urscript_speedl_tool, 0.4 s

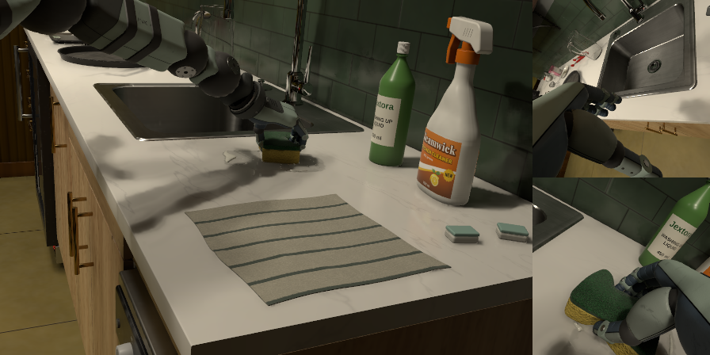R 45 282 985, 11 90 41, 96 -20 19, 38, tips 13 13 105, 17 64 105, 3 63 106, -10 68 102. L -352 35 926, 0 100 0, -35 0 -94, 81, tips 13 10 103, 18 -89 104, 3 -89 105, -11 -90 102. Camera 1212, 3 33 94, 100 -8 0

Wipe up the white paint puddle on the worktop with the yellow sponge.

speedl(in_tool([0.008, -0.102, -0.018, 0.00, 0.00, 0.00]), a=5) # right
rq_move(183) # right
set_thumb([0.000, 0.000, 0.000]) # right
set_index([0.000, 0.000, 0.000]) # right
set_middle([0.000, 0.000, 0.000]) # right
set_ring([0.000, 0.000, 0.000]) # right
speedl(in_tool([0.000, 0.000, 0.000, 0.00, 0.00, 0.00]), a=5) # left
rq_move(0) # left
set_thumb([0.000, 0.000, 0.000]) # left
set_index([0.000, 0.000, 0.000]) # left
set_middle([0.000, 0.000, 0.000]) # left
set_ring([0.000, 0.000, 0.000]) # left
